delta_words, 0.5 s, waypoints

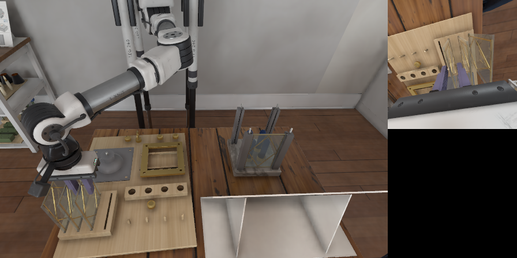R -270 494 306, 0 100 0, -99 0 -10, 23. Base. Camera 646, 2 67 74, 100 -3 0

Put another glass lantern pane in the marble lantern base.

R down 5 tipaway 0 close 23
